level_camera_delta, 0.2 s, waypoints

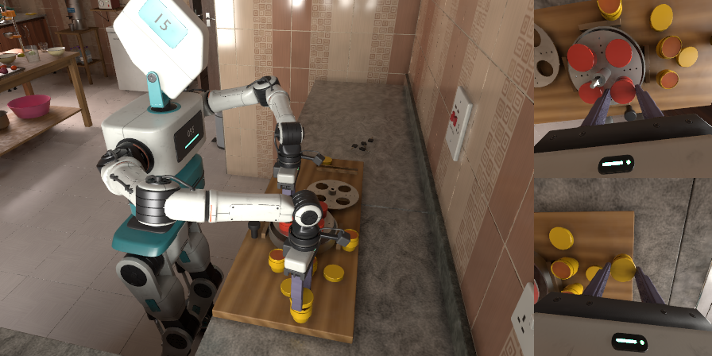R 75 729 659, 0 100 0, -39 0 -92, 57. L 58 695 960, 0 100 0, -22 0 -98, 57. Base. Camera 832, -1 51 86, 100 1 0

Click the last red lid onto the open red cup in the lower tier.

R500500500500500500490 L499507499500500499490 B500500500
